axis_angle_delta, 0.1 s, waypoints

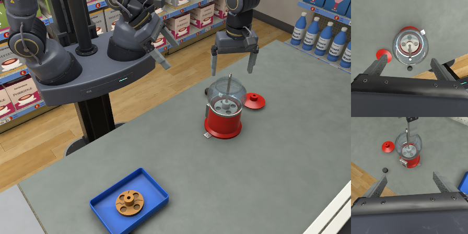R 396 142 1075, 45 46 -77, 71 -70 0, 110. L 528 279 1042, 0 0 -100, -44 -90 0, 103. Base. Camera 1087 -282 1590, -61 39 -70, 54 84 0

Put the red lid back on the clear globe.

right position: 0.0 0.0 0.0; rotation: -0.26 -0.94 -0.22 0.1
left position: -2.3 12.3 1.3; gripper: 9.9
base: 0.0 0.0 0.0
